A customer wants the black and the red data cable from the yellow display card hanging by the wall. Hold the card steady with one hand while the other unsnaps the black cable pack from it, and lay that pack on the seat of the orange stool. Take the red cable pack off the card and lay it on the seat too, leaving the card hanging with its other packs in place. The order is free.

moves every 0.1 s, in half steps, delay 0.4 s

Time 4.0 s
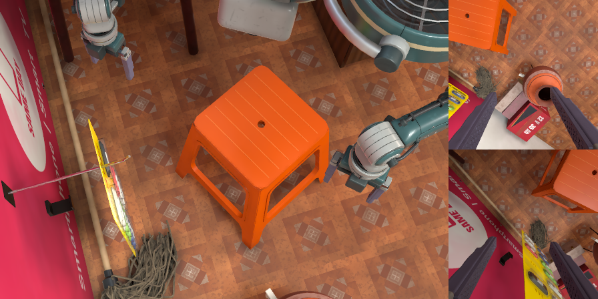C569 R446799418500600500588500453080e443733473 L569778340500600500588500453080e616716370

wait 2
Re511514501
Re518522503
R499496498496498499466 L492500502499498504473
R498484492489496499500 L474498505499496511500
R492470486481494499500e493482527 L457496510499494519500
R490460480473492499500 L442494515499492525500
R490454478469488501500 L430492518498490530500
R489450476465486500500 L421490521499488534500
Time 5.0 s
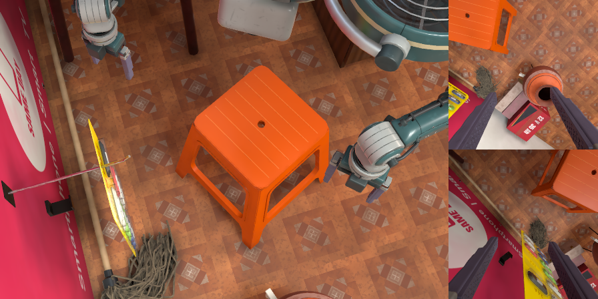C569 R446799418500600499589499454071e445736474 L569778340499600500589501454080e616716370

R490446474463486500500 L415492522500486535500
R490446474463486500500e499452548 L415490524500484537500
R492446473463484502500e513476544 L415490524500484537500
R490446474463484502500 L416490526502486537500
R489446476461486503500 L414488527502486537500
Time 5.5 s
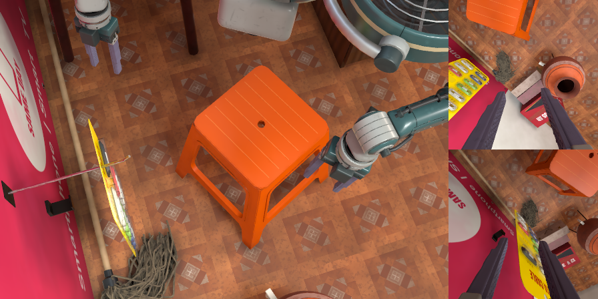C569 R444789413501597476592490463046e443727483 L554776344477597498590520460053e617718371

R487446477462486505500 L412488527502486537500
R488448479462486505500 L412488527504486536500
R488448479462486507500 L412486525505486538500
R490448478462486507500 L412486527505486538500
R491446477462486507500 L412486527504486536500
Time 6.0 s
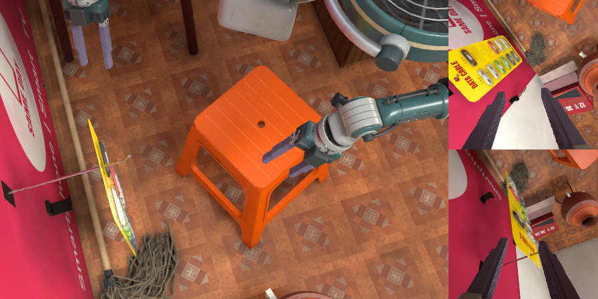C569 R441775407504584446596482480046e447723494 L532773351449586495583548473053e616722372

R490446480462486505500 L410484528504486536500
R490448480462486505500 L408484528504488536500
R491448482462486507500 L408484528505488538500
R491448482462488507500 L408484528504488536500
R491448482460488505500 L406484529504488536500
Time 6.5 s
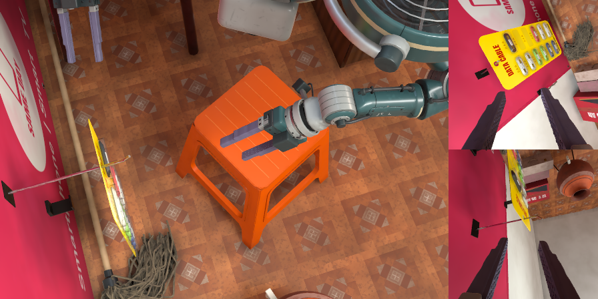C569 R439761401508563423599485498046e455728499 L510770358425566491566573485053e610734375

R491448482460490505500 L406482529504490536500
R491450484462490505500 L404482528505490538500
R492454488466492504500 L402480530505490538500
R493458490470494504500 L402482530504490536500
R493466491474496503500 L410482526503492532500
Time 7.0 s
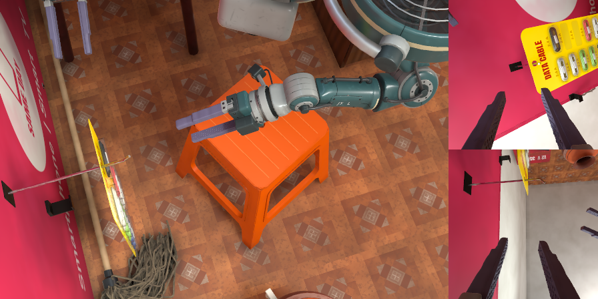C569 R436748397515535407599492513046e459736497 L487766366409539484541591495053e595751385

R496476493482496501500 L421484523502494529500
L437488518500496523500
R500498500498500501500 L454492515499498517500
L477496507
L494500502
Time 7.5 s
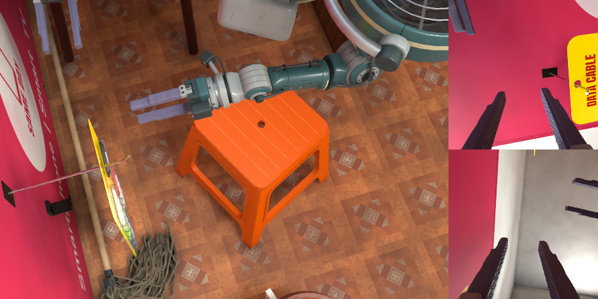C569 R434737394520510403598501520046e461744489 L465761373403512478512599502053e574759402

hold
hold
R500502500 L500502500
R500506500e499506502 L500508500e500508500
R500516500e499514502 L500516500e500518500
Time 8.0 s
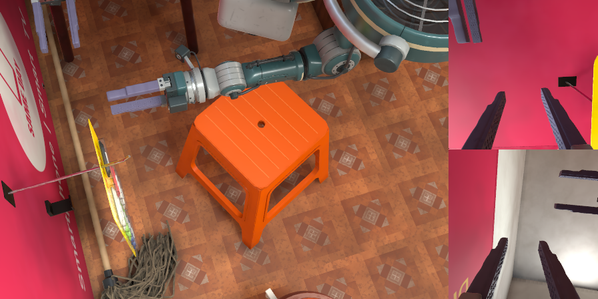C569 R434735393521504402598503521046e462745488 L453759377403497476497600502053e565758406

R500526500e498526501 L500526500e500528500
R500536500e500536500 L500534500e500536500
R500544500e500542500 L500544500e500542500
R500552500e502546499 L500552500e500544500
R500556500e503548497 L500556500e500544500
R500550500e501548498 L500552500e500544500
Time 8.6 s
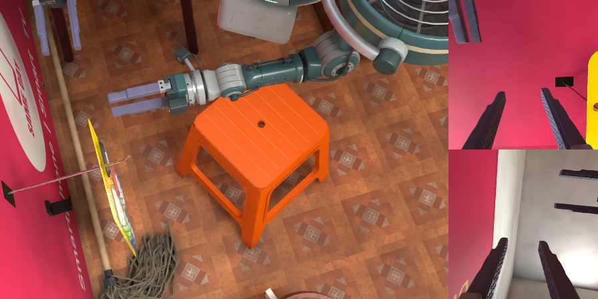C569 R434738393521504402598503521046e462748488 L453762377403498476497600502053e565761406

R500544500e500544500 L500544500e500544500
R500542500e498542501 L500542500e500544500
R500544500e500544500 L500544500e500544500
R500542500e500544500 L500542500e500544500
R500544500e500544500 L500544500e500544500
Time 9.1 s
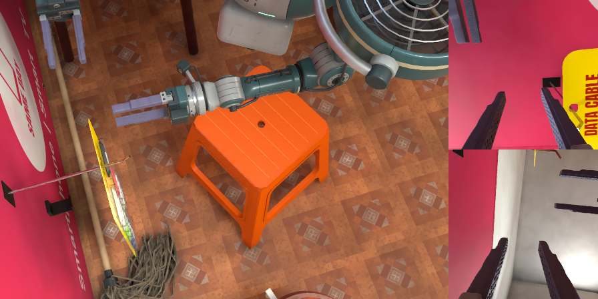C569 R434751393521504402598503521046e462759488 L453775377403498476497600502053e565772405

R500542500e498542501 L500542500e500544500
R500544500e500544500 L500544500e500544500
R500544500e500544500 L500544500e500546500
R500546500e500546500 L499544498e500544500
R500546500e500546500 L499546498e500544500
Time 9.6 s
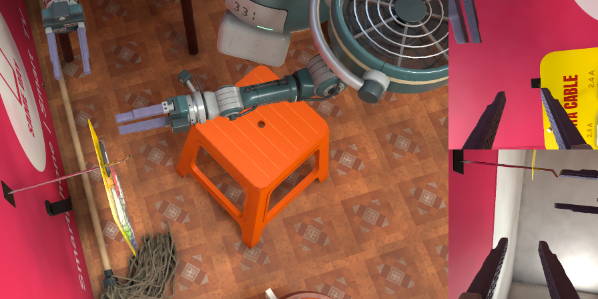C569 R434762393521504402598503521046e462771488 L453786377403498476497600502053e565783405

R500544500e500544500 L500544500e500544500
R500544500e500544500 L500544500e500544500
R500542500e498542501 L500542500e500544500
R500542500e500544500 L500542500e500544500
R500542500e500544500 L500542500e501544502
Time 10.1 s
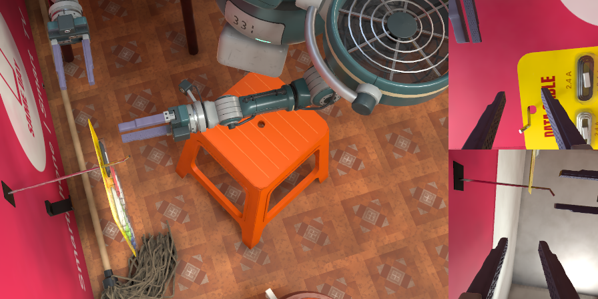C569 R434774393521504402598503521046e462782488 L453797377403498476497600502053e565794405

R500544500e500544500 L500544500e500544500
R500546500e500544500 L500546500e500544500
R500546500e500544500 L500546500e500544500
R500544500e500544500 L500544500e500544500
R500544500e500544500 L500544500e500544500
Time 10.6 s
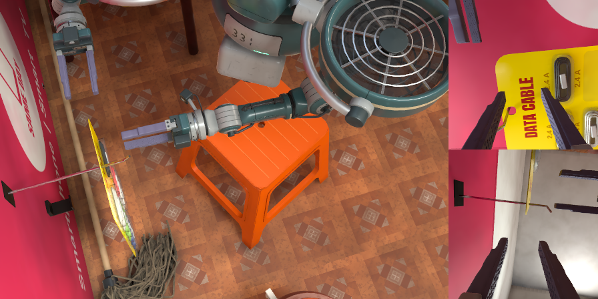C569 R434784393521504402598503521046e462793488 L453808377403498476497600502053e565806405

R500542500e498544501 L500542500e500544500
R500536500e496542501 L500536500e501544502
R500528500e494536502 L500528500e501542502
R500518500e496524501 L500518500e501528502
R500508500 Le500512500
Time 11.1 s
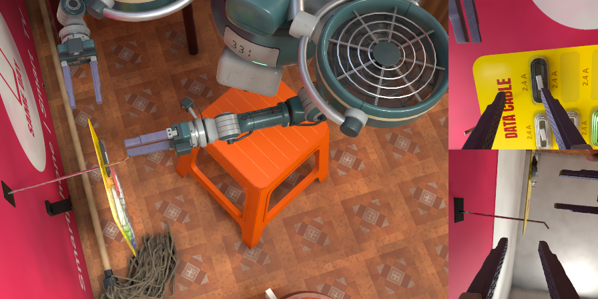C569 R434796393521504402598503521046e462804488 L453819377403498476497600502053e565817405

hold
hold
hold
R507504475
R512506449
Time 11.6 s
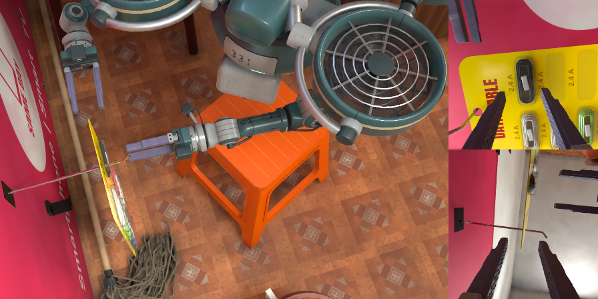C569 R434802393521504402598503521046e461812488 L453825377403498476497600502053e565825406

R517506429500498500500
R518508426
R517508435
R513506451
R507504473
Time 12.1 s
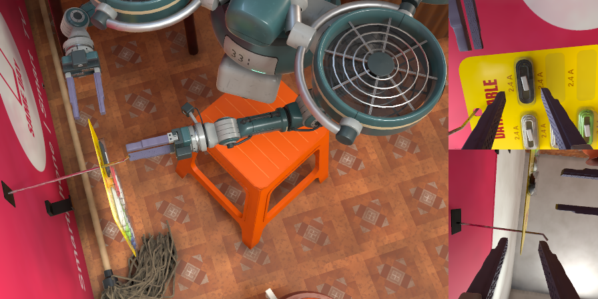C569 R434802390521504402598502521046e460812486 L453826377403498476497600502053e565825406

R503502489
hold
R500500500
hold
R500500500500500500460
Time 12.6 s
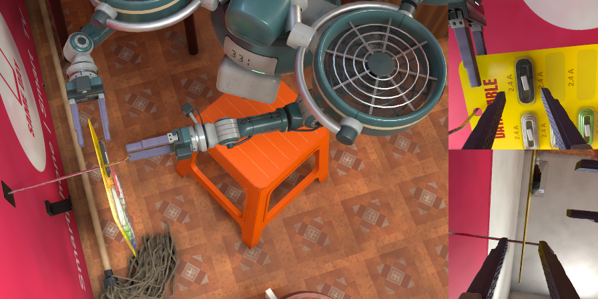C569 R438804374522504403597503522046e456814477 L453825377403498476497600502053e565825406

R500500500500500500460
R502500501500498500460
hold
R505500503500498500460
R507500502500498500500
R507500502
R505500503500498500500
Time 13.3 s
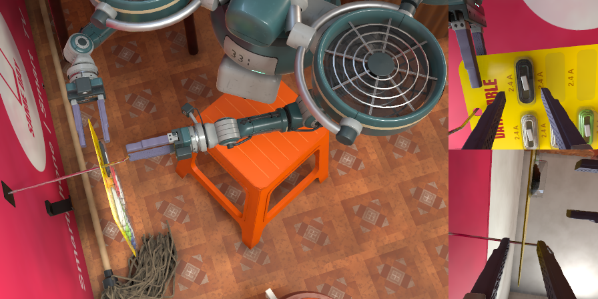C569 R438804374523504403597502523037e456814477 L453826377403498476497600502053e565825406

hold
R502500501500498500500
hold
hold
L482502497
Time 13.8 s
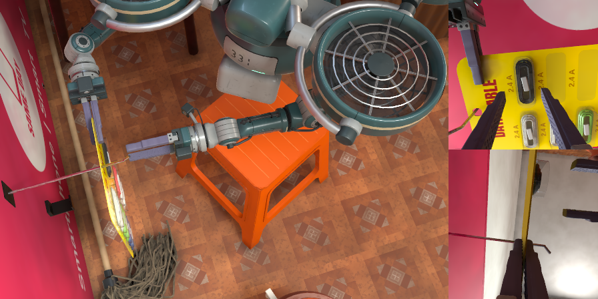C569 R440804375524504403597502524003e457814477 L453826377403498476497600502053e565825406

L464506492
L451504489
L453502488
L460500491
L470500490
L484500494
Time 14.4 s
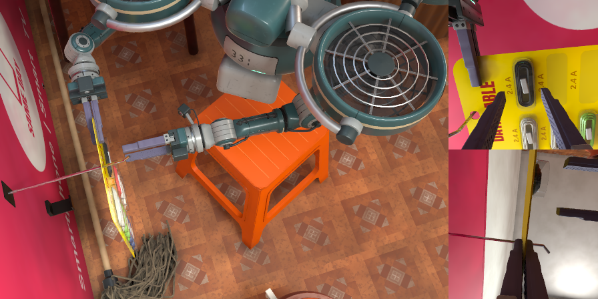C569 R440804375524504403597502524003e457814477 L450826376403498476497600502053e561824405

hold
hold
hold
L500500500501500502460
L500500500501500502460
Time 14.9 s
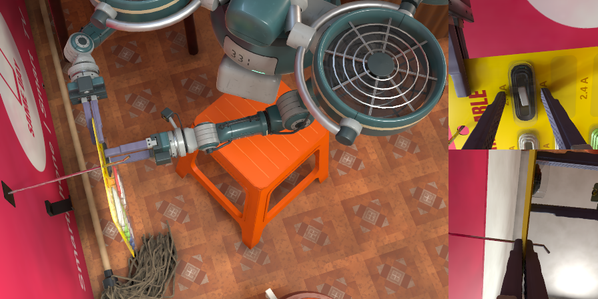C569 R440804375524504403597503525003e457814477 L440826374403498476497600502053e552819402

L500500500500500500460
L500502500499500498460
L500502500500500500460
L500500500
L500500500493500498500
L502500499479500493500
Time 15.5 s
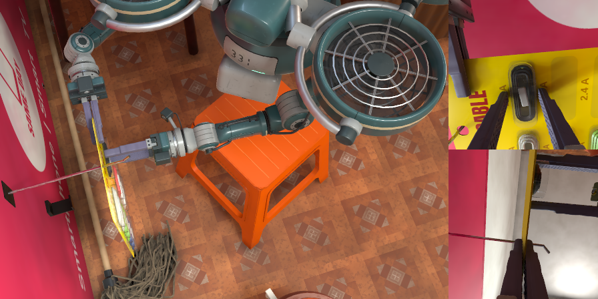C569 R440804375524504403597502525003e457814477 L440826374403497476496600503045e552819402

R500500500502500499500 L504500501468498490500
L507500502466498491500
L514500504476500495500
L525500507487500498500
L534500509
